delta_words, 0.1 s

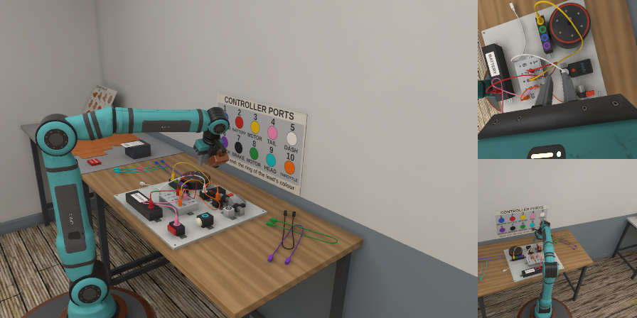R -135 531 1453, -27 89 38, 80 -1 60, 19. Base. Camera 725, 1 33 94, 100 -3 0

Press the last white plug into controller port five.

R left 27 up 39 away 15 tipnear 7 ccw 27 tipright 8 B500500500
